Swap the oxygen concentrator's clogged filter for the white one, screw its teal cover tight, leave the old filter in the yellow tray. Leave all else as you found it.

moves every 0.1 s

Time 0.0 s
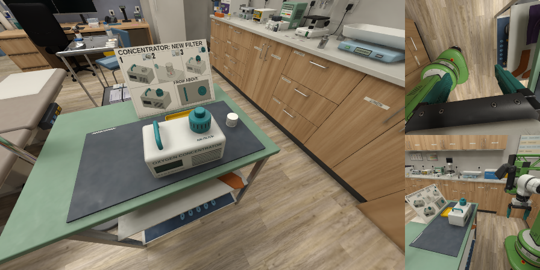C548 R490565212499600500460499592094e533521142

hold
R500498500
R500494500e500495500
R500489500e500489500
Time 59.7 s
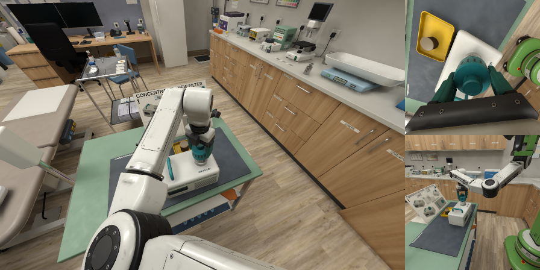C548 R500618334500600500584500445069e475570256

R501507499
R501515499
R501518499
R500517499
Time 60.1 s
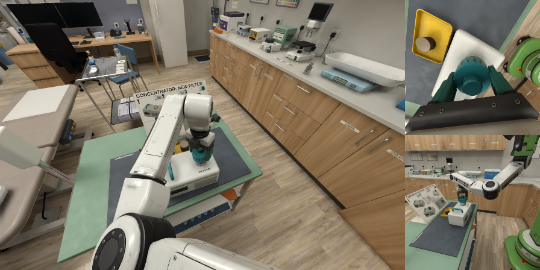C548 R501623333500600499584500445069e476573255

R500514500501500500500
R500510500501504499500
R500505500500523499500e497493500
R500501500500545500500e493484502
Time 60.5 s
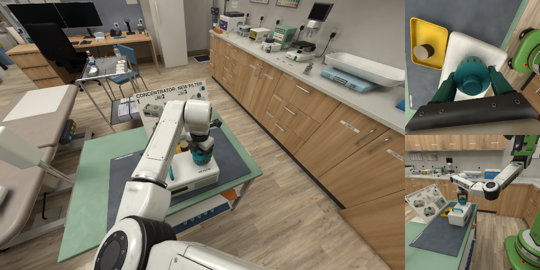C548 R500627334500600500576500435069e476574254

R500501500500556500500
R500501500500559500500e493484502
R500501500500559500500
R500501500500559500500
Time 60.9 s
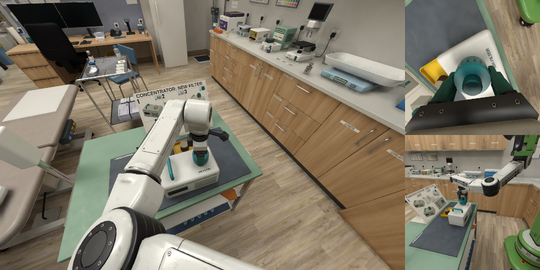C548 R500627334500600500492500400069e473567255

R500500500500559500500e495484503
R500500500500559500500
R500500500500559500500
R500500500500559500500e497487503
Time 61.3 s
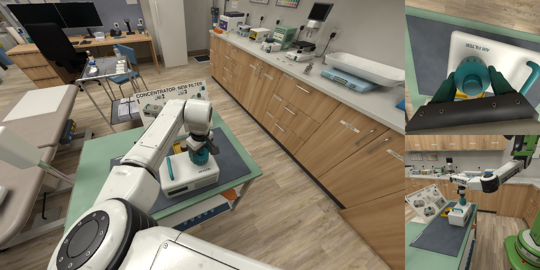C548 R501627334500600500419500441069e472562257

R500500500500559500500
R500500499500559500500e497487503
R500500499500559500500
R500500499500559500500e498489503
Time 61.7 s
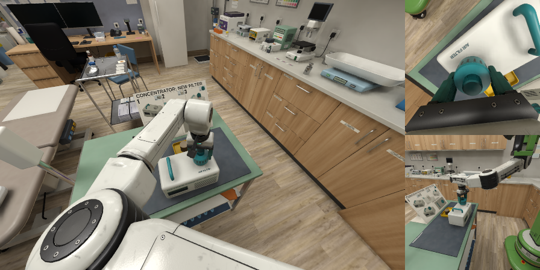C548 R501627334500600500403500523069e471557258

R500500499500558500500
R500500499500558500500e498490502
R500500499500559500500
R500500499500559500500e499492502
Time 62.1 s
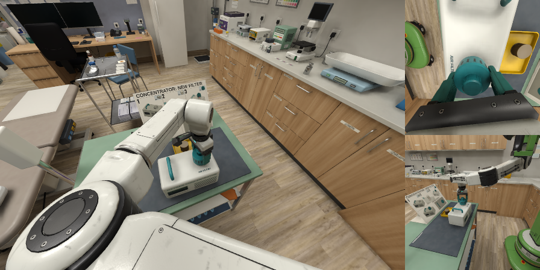C548 R501627334500600500444500583069e470553259

R500500499500559500500
R499500499500559500500e499491502
R499500499500559500500
R499500499500558500500e499491502
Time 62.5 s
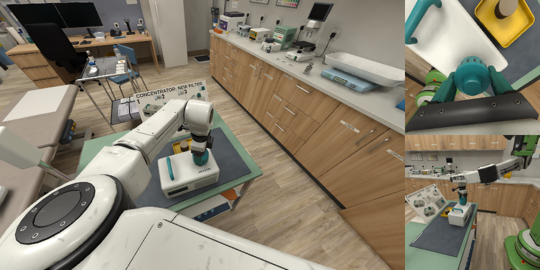C548 R501628334500600500536500593069e470550260

R499500499500558500500
R499500499500559500500
R499500499500559500500e500495502
R499500500500555500500
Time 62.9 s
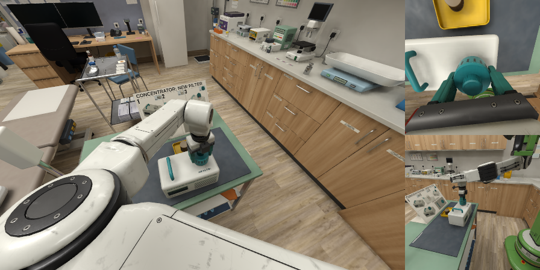C548 R501628333500600500594500534069e469547260

R499500500500535500500
hold
R500500500500502500500
hold
hold
R500500500500500500511
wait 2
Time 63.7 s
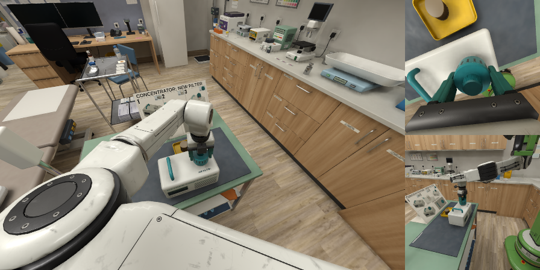C548 R501628333500600500599500514069e469547260

hold
hold
hold
R500500500500487500500e500498501
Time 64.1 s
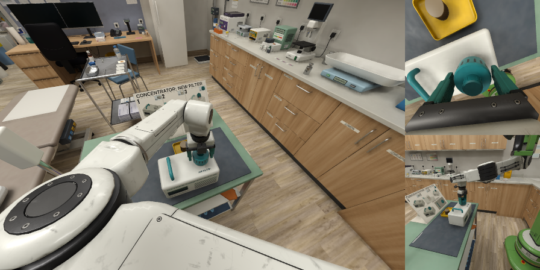C548 R501628334500600500599500514080e469547260

R500500500500464500500
R500499500500447500500
R500499500500442500500e500504498
R500500499500441500500
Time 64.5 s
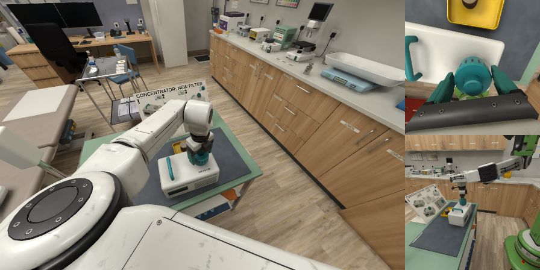C548 R501628334500600500577500564080e469548260

R500500500500441500500
R501500500500441500500e501507499
R501499500500441500500
R501500500500441500500e501507499
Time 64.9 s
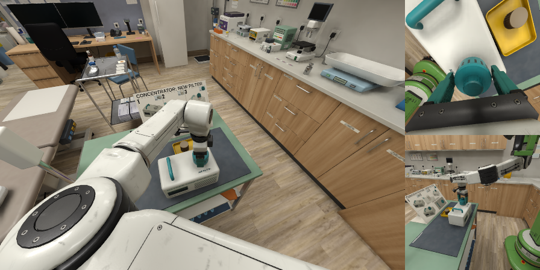C548 R501628334500600500491500600080e470551259

R500500500500440500500
R500499500499440500500e501507499
R500499500500441500500
R500500500500441500500e501508497
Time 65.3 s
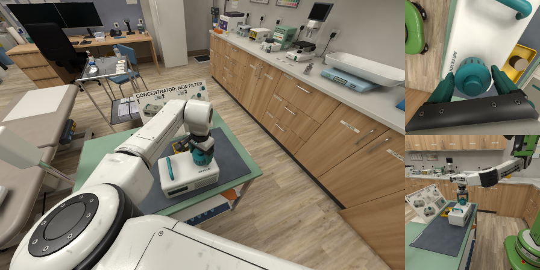C548 R501628334500600500418500558080e470554258

R500500500500441500500
R500500500500441500500
R500499500500441500500e502510498
R500499500500441500500
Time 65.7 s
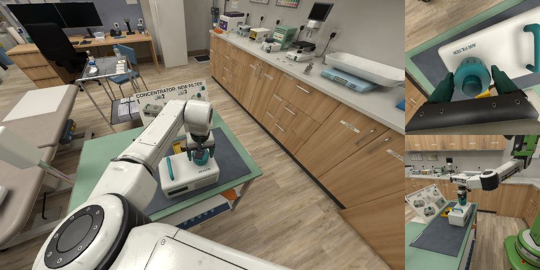C548 R501628334500600500403500475080e471559257

R500499500500441500500
R500500500500441500500e504513498
R501500500500441500500
R500500500500453500500e503508499
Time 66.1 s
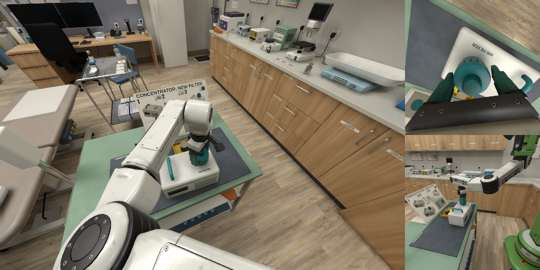C548 R501628334500600500456500410080e473565256

R500500500500476500500
hold
hold
hold
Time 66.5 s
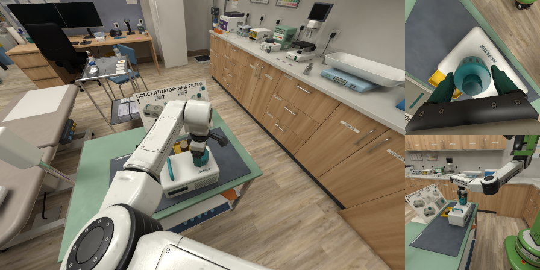C548 R500628334500600500476500403080e473565256

R501500500500501500460
R501500500500500500460
R500499499500500500460
R500499499
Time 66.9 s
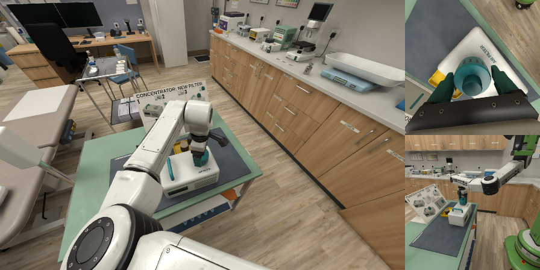C548 R501628334500600500476500403075e473565256

hold
R500500500500500500460
R500500500500500500490
R500500500500500500490
R500500500500512500490
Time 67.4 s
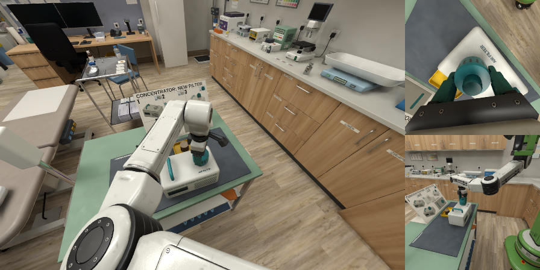C548 R501628334500600500476500403069e473566256

R500500500500534500500
R500500499500550500500e496487503
R500500499500555500500
R500500499500555500500
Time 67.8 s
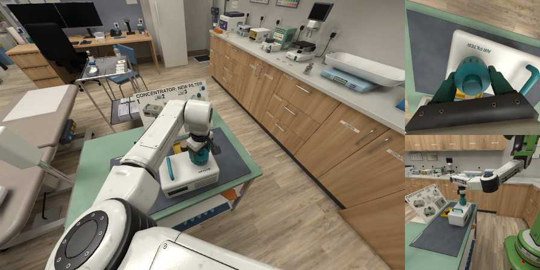C548 R501628334500600500424500436069e472561257

R500500499500556500500e497488502
R500500499500556500500
R500500499500556500500
R500500499500555500500e498489503
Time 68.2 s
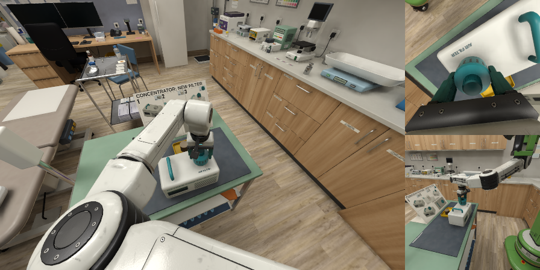C548 R501628334500600500401500511069e471557258

R500500499500555500500
R499500499500556500500
R499500499500556500500e499491503
R499500499500556500500
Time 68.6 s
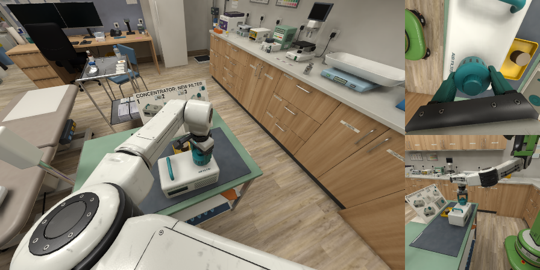C548 R501628334500600500440500580069e470553259

R499500499500556500500
R499500500500556500500e499492502
R499500500500555500500
R499500500500555500500e499491502
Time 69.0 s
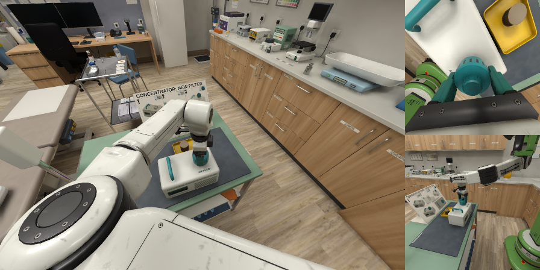C548 R501628334500600500517500599069e470550260

R499500500500556500500
R499500500500556500500
R499500500500556500500e500494503
R499500500500556500500
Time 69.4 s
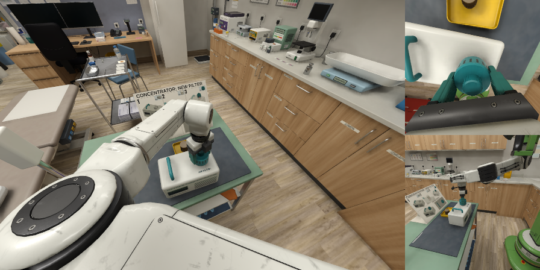C548 R501628334500600500584500555069e470547261

R499500500500555500500e500493503
R499500500500543500500
R499500500500522500500
hold
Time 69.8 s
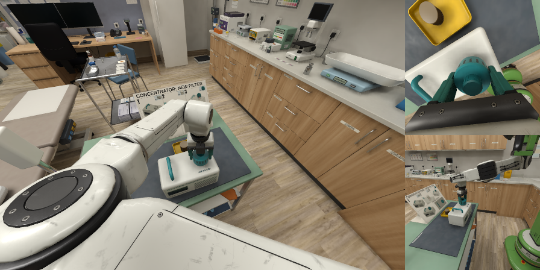C548 R501628334500600500600500499069e469545261

hold
hold
R500500500500500500511
hold
hold
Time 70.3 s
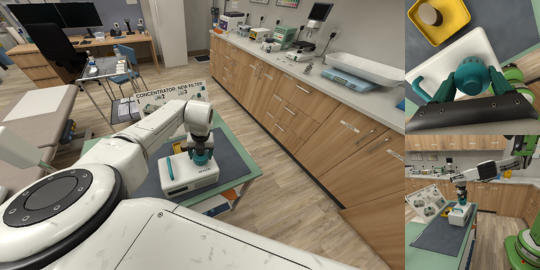C548 R501628334500600500600500498074e469545261

hold
hold
hold
R500500500500487500500
R500500500500466500500
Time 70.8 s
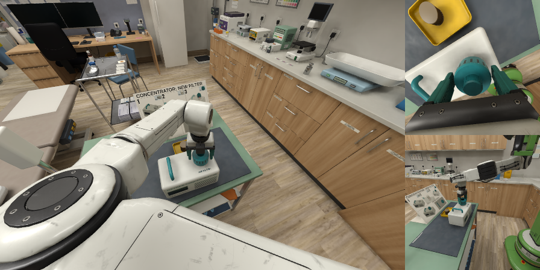C548 R501628334500600500600500505080e469546261

R500499500500450500500e500503499
R500499500500445500500
R500499500500445500500
R500500500500444500500e500504498
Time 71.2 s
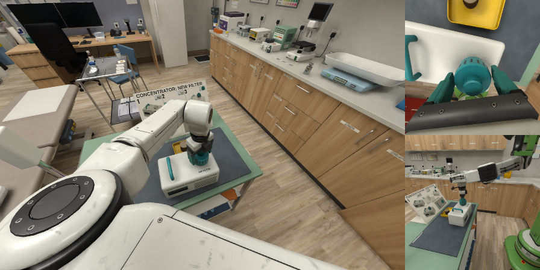C548 R501628334500600500569500572080e470548260

R500500500500444500500
R500500500500444500500
R500500500500444500500e501507499
R500499500500445500500
